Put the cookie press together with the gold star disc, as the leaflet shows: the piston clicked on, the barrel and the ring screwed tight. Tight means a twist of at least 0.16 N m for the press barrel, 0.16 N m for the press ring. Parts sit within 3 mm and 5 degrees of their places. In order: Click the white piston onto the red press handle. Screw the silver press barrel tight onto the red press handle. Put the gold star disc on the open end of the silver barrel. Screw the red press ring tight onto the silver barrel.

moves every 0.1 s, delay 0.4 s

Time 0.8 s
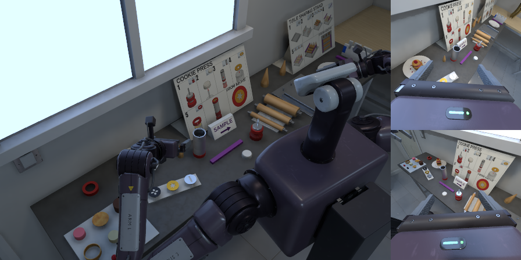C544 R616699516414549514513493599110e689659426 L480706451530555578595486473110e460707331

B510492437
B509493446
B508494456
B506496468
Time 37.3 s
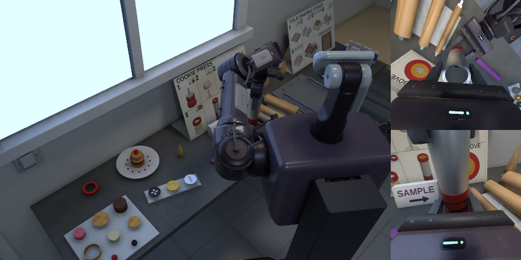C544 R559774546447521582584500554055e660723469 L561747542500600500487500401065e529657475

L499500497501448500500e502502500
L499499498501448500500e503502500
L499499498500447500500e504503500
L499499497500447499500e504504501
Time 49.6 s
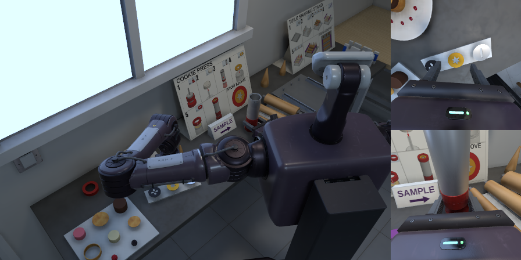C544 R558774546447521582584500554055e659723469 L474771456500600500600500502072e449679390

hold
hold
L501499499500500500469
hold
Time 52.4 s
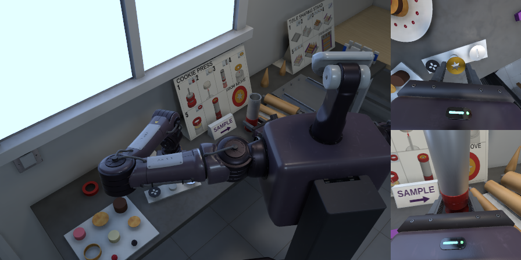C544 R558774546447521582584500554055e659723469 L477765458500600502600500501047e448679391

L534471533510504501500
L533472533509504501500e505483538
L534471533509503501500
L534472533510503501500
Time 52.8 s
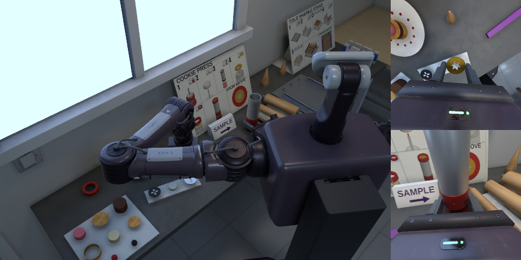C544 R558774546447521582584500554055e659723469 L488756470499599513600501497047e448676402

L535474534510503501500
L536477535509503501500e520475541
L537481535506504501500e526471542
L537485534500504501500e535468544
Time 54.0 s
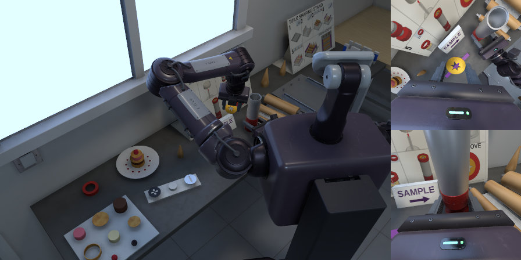C544 R558774546447521582584500554055e659723469 L535731517498597526598506482047e479647455

L527499523494502500500e564507511
L518499516495501500500
L511496510498501500500
L505498504
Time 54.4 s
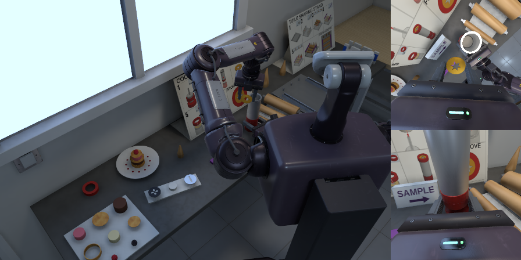C544 R559774546447521582584500554055e659723469 L551731532499600508597503476047e506646469

L500499500500500499500
hold
L498500497
hold
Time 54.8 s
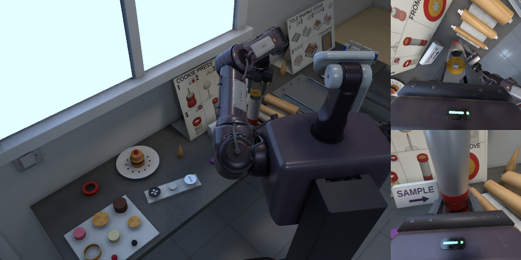C544 R559774546447521582584500554055e659723469 L561731540499600500596501473047e527649472

L499501498
L499506500
L499511501
L499511500
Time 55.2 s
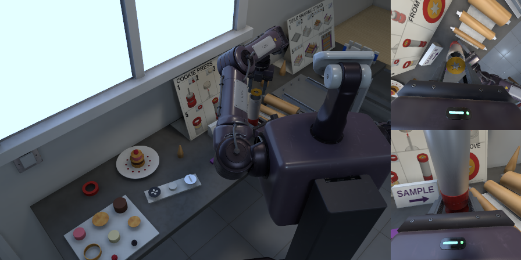C544 R559774546447521582584500554055e660723469 L561730541500600500596500473047e528649472

L498508499
L498507498
L499505498
L499503498
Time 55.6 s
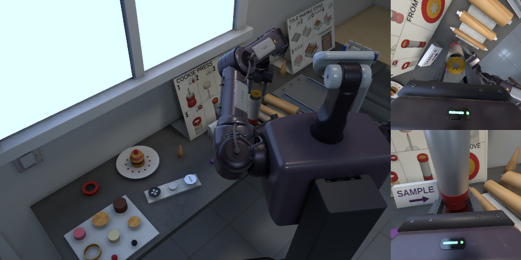C544 R559774546447521582584500554055e660723469 L561733542500600500596500473047e528651473

hold
hold
hold
hold
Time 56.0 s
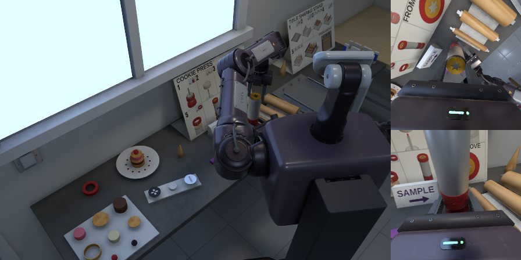C544 R559774546447521582584500554055e660723469 L561737542500600500596500473047e528653473

L498500497
L496500496
hold
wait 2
L500500499
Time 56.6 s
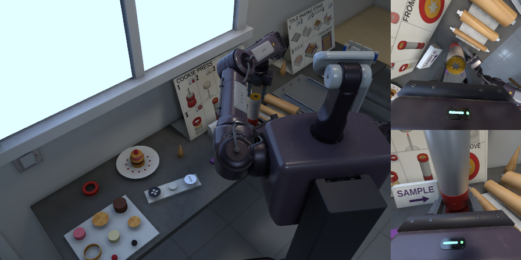C544 R559774546447521582584500554055e659723469 L561737542500600500596500473047e528653473

L501499500
L501500499
hold
hold
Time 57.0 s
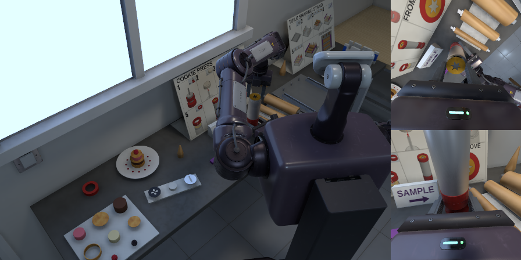C544 R559774546447521582584500554055e659723469 L561737542500600500596500473047e527653473

L499500498500500500514
L499500498500500500508
hold
hold
hold
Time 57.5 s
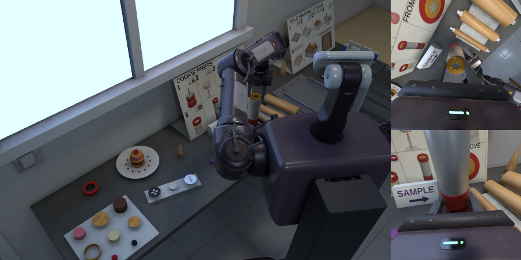C544 R559774546447521582584500554055e659723469 L561737542500600500596500473047e528653473

hold
L499496498500500500517
L499489498
L499483498
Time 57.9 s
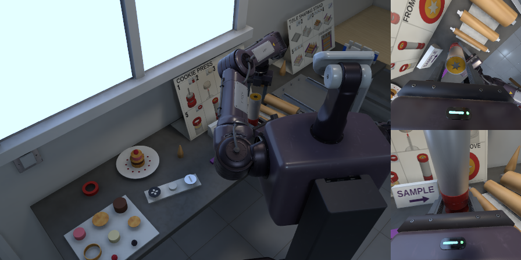C544 R559774546447521582584500554055e660723469 L561737542500600500596500473055e528653474

L499482497
L499487497
hold
hold
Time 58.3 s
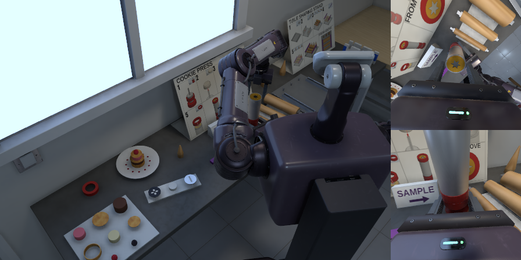C544 R559774546447521582584500554055e660723469 L561734542500600500596500473056e529652473

hold
hold
hold
L493501493502498500514
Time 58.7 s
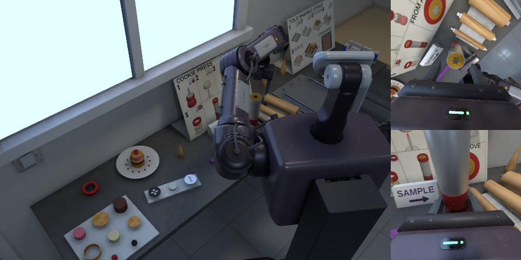C544 R559774546447521582584500554055e659723469 L561730542500600500596500473072e530650472

L486503487504496500500
L477504481506494500500
L471505475508492499500
L466506470511490498500
L462508467512489498500
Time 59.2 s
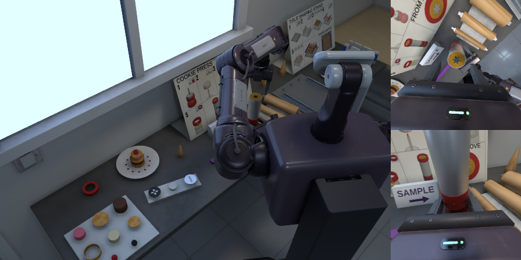C544 R559774546447521582584500554055e659723469 L560730541500600502597501475072e527649472

L462509465512489498500
L462509465511489497500e448504470
L462509466511489497500
L461509467511489497500
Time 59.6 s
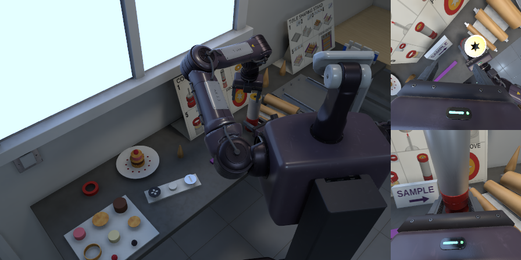C544 R559774546447521582584500554055e660723469 L546733530500599516599502489086e500646467

L459510468509489497500
L458510469506489498500
L458511469502489499500
L457512470499488501500e477516465
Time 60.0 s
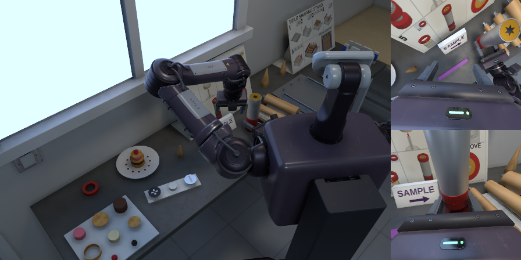C544 R559774546447521582584500554055e659723469 L529737515499594534600498506086e475648453

L455513471498488502500e482514465
L455512473498488502500e483520463
L455512473498488502500e484530461
L454513472498488502500e488530459
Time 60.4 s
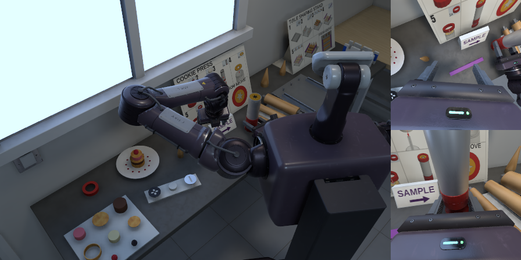C544 R558774546447521582584500554055e659723469 L510742501496591541597494523086e458656434

L454513472499488502500e492527457
L455512473500488502500
L455512473500488503500
L454512473500488503500e505517460
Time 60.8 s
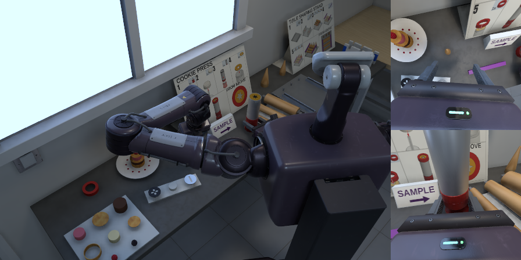C544 R558774546447521582584500554055e659723469 L490748489486592536591498541086e449666415

L454511474500487503500e507509465
L453511475500487503500
L452510478501488502500
L451510480501488502500
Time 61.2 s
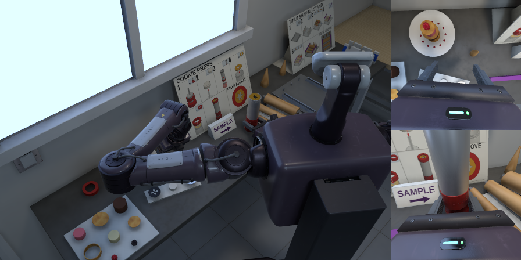C544 R558774546447521582584500554055e659723469 L467755476476592532581500559086e449681389

L451510481501488502500e508507482
L451510483501488501500
L450509485502489501500
L450509485502489501500e502500496
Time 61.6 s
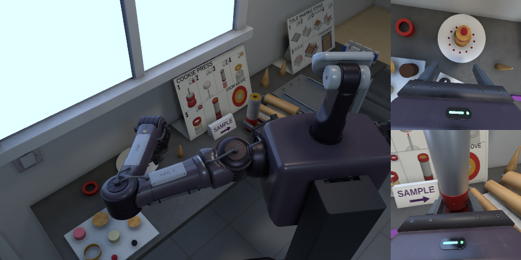C544 R558774546447521582584500554055e659723469 L447759467469591528570502572086e452684377

L449508486502488502500e500502500
L451507487502489502500e498500503
L457507488502490501500e497499506
L464506490502492501500e497500507
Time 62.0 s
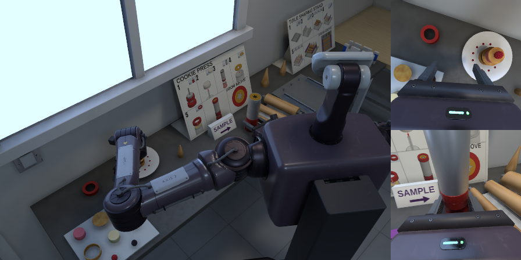C544 R558774546447521582584500554055e659723469 L425764459463590523556502583086e455685370

L475503493501494502500
L485501495500496501500
L493499498
L499499499
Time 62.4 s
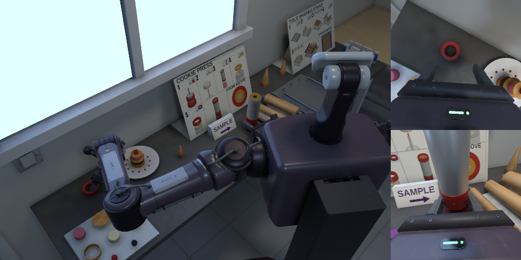C544 R558774546447521582584500554055e659723469 L404768454458589519542500591086e455686371

L501499498501500501500
hold
hold
hold
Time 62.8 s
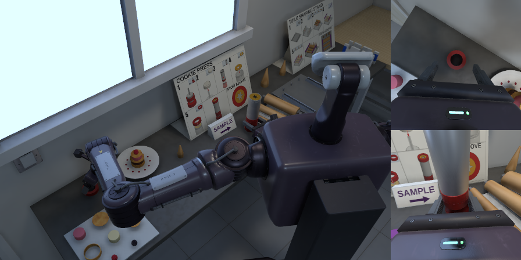C544 R558774546447521582584500554055e659723469 L397769452457588517537500593086e454685373

hold
L503498500
L504498501
L503498501
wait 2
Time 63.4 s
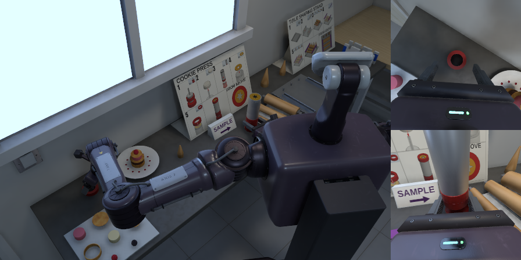C544 R558774546447521582584500554055e659723469 L398769452456588518537500593086e454685372

L497506500
L493514502
L490520503
L489522505
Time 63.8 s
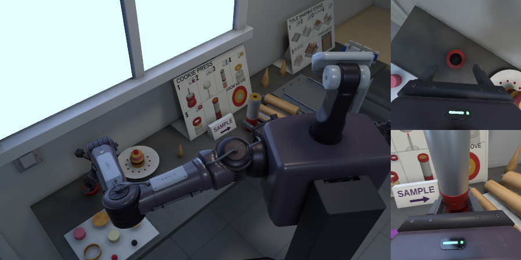C544 R558774546447521582584500554055e659723469 L398769453456588518537500593086e454685372

L490520504e491489526
L493515502e493489522
L498507500500500500500
hold
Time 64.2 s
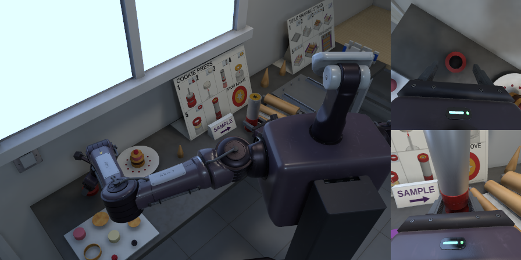C544 R559774546447521582584500554055e659723469 L395775454456588518537500593086e452684377

hold
L501499499500500500465
hold
hold
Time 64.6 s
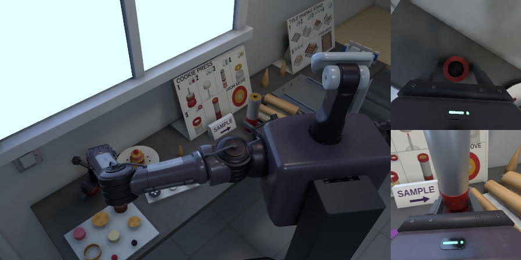C544 R558774546447521582584500554055e660723469 L392782455456588518537500593086e450680385

hold
hold
hold
hold
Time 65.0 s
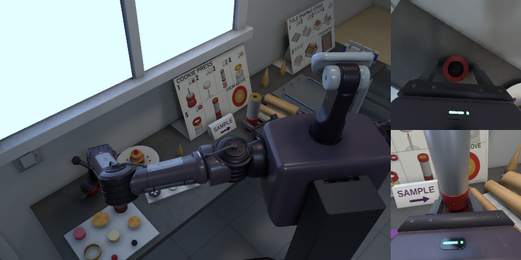C544 R558774546447521582584500554055e660723469 L392782455456588518537500593086e450680385

hold
L501497499
L502492499
L502486499
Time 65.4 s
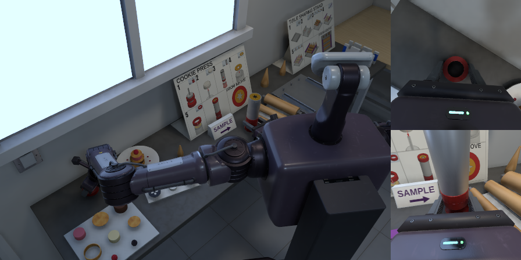C544 R558774546447521582584500554055e660723469 L392782455456588518537500593061e450680385

L501480499
L501478499
L501480499
L501485499
L501492499
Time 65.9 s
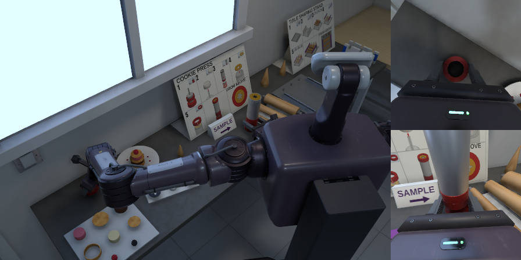C544 R558774546447521582584500554055e660723469 L392779455456588518537500593061e450681383

L501497500
hold
hold
L510497499500502500500
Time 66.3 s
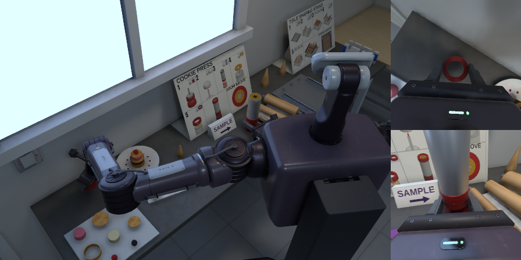C544 R558774546447521582584500554055e659723469 L392771455456588518537500593061e451681379

L521496500499503500500
L532494500498505499500e503503490
L542493502498507499500e504504488
L549492503498508498500e504503491
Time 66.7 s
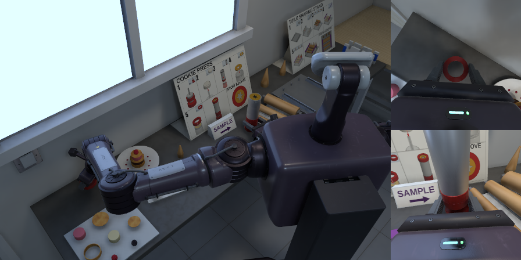C544 R558774546447521582584500554055e660723469 L392771455456588518537500593061e451681379

L553491505497509498500
L554489510498510498500
L554489513498510498500
L553488517499510498500e495499513
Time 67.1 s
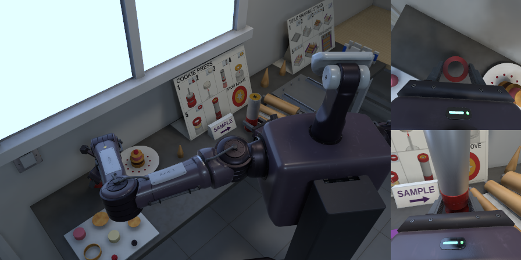C544 R558774546447521582584500554055e659723469 L405769456459589519544501590061e453682374

L551488520499510498500e493500520
L549487523499510498500e490496527
L549487525499510498500e489495533
L549487525500510499500
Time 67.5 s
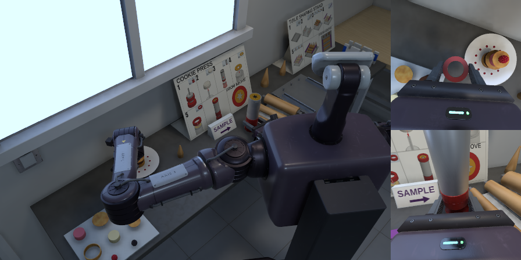C544 R558774546447521582584500554055e659723469 L428765461464591522557503582061e454681373

L548486525500510499500
L548486525500510499500
L548486525500510499500
L549486525500510499500
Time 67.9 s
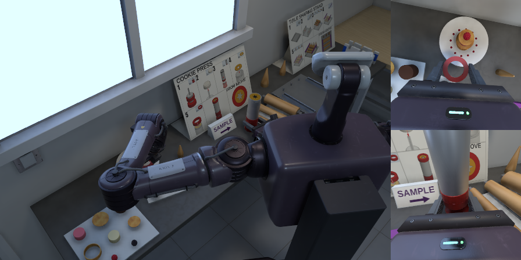C544 R558774546447521582584500554055e659723469 L450759471470592526569502572061e450680384

L549486525500510499500
L549486525501511499500e509485549
L548486525501511499500e513483548
L548486525501510500500e518479549
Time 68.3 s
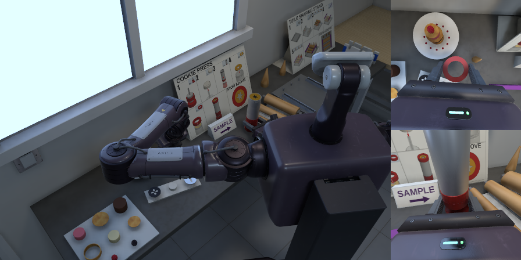C544 R558774546447521582584500554055e659723469 L471754483475592530579501561061e448676402

L549486525501510500500e523473547
L549485525502510500500e526472542
L548486525502510499500e529475538
L548486525502510499500e531479535
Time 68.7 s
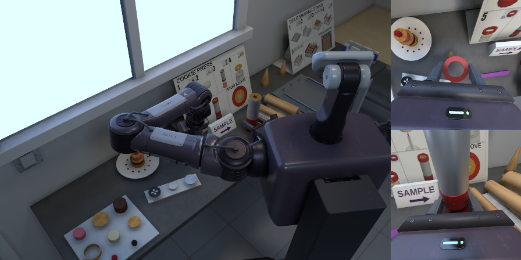C544 R558774546447521582584500554055e659723469 L492748495482592534588500547061e451670424

L548485525502510500500e532485533
L548486524502510500500e533490531
L548486524502510500500e534492528
L548486525502510500500e536493526
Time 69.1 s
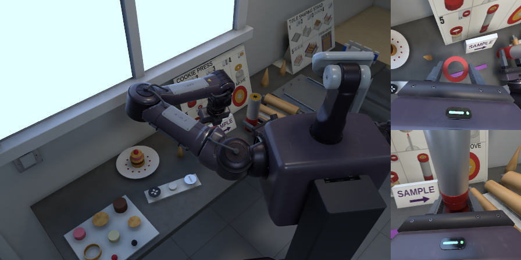C544 R558774546447521582584500554055e659723469 L513742507487591538594499533061e462658443

L547486524503510501500
L545486523503509501500
L541488521503508500500
L532490516502507500500
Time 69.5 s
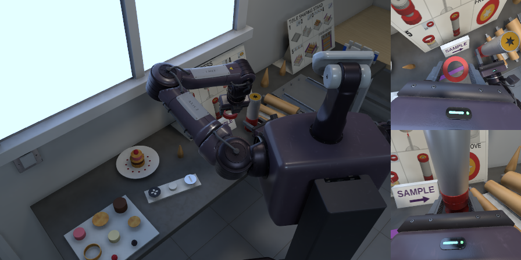C544 R559774546447521582584500554055e659723469 L534736519493590542598499518061e477652456

L521492511502505500500
L513495506501503500500
L508497503501502500500
L504498501
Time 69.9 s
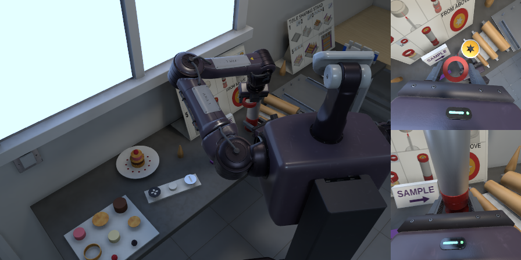C544 R559774546447521582584500554055e659723469 L554731530498589546600500505061e492650465

hold
hold
hold
hold
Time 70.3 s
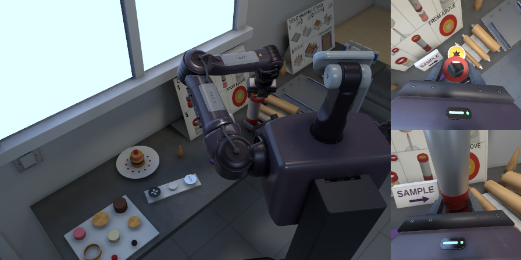C544 R559774546447521582584500554055e659723469 L561729534500588547600500499061e497650468

hold
L498499498
hold
L499499498
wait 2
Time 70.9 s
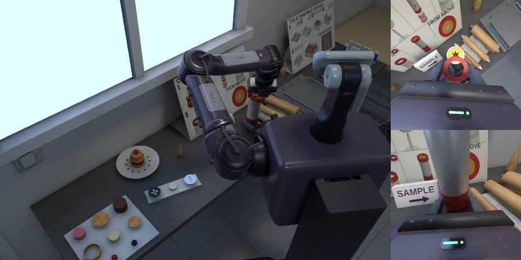C544 R559774546447521582584500554055e659723469 L561729534501588547600500499061e497650468

L500502505502500500500
L500505512504500500500
L500507518505500500500
L500508520506500500500
L500509514505500499500
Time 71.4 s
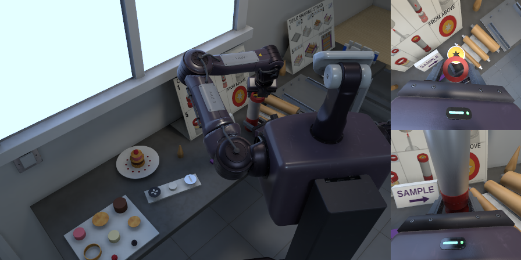C544 R559774546447521582584500554055e659723469 L561729534501588548600500499061e497650468

L500509506503500499500
L499507501e503503502
hold
L500500499
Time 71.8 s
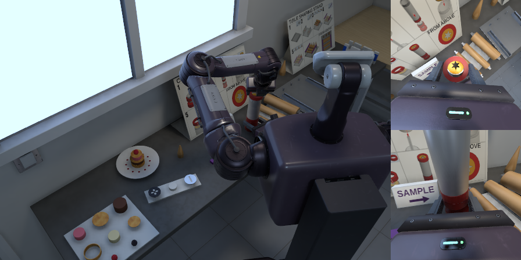C544 R559774546447521582584500554055e659723469 L561732542500584554600500499061e499652469

L500499501
L500500502
L500500502
L499500501497500500500
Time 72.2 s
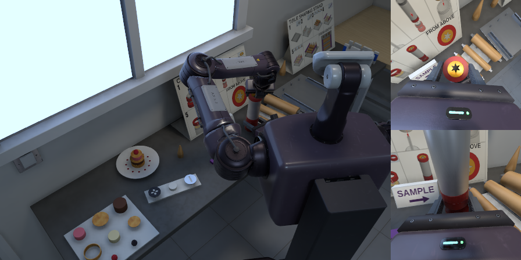C544 R559774546447521582584500554055e660723469 L561735543501583555600500499061e499654470

L499501500494500500500
L500502499494500500500
L500503497496500501500
L500502497498500500500
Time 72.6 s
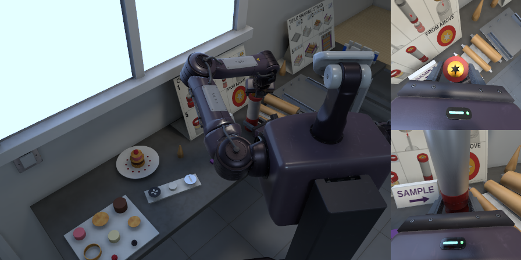C544 R559774546447521582584500554055e660723469 L561735544501584553600500499061e500654470

L499501498499500500500
L499501498
hold
hold
